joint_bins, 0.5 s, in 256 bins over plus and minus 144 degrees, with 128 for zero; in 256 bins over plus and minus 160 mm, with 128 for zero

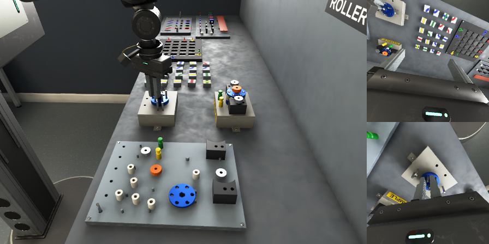R joints 100 1 -111 92 -69 10 126, 501 -22 77, 0 0 -100, -82 58 0, 11. L joints 132 15 -131 76 -74 46 143, 590 229 332, 0 0 -100, 0 100 0, 110. Torso joints 759. Base. Camera 573 -646 449, 2 79 -62, 100 -3 -2

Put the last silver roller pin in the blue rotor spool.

131 129 129 130 127 130 129 27 128 128 128 128 128 128 128 255 128 128 128 128
